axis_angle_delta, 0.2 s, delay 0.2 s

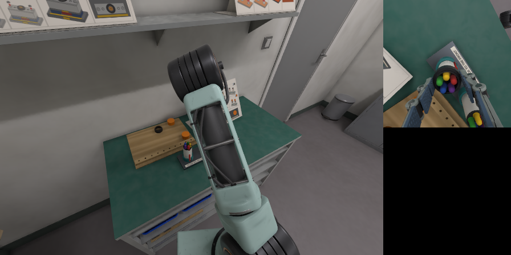R 550 7 130, 0 1 -100, -100 -8 0, 55. Base. Camera 2 129 736, 72 -5 -69, -7 -100 0

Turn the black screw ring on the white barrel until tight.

rotation: 0.00 0.00 1.00 0.5; gripper: 4.5
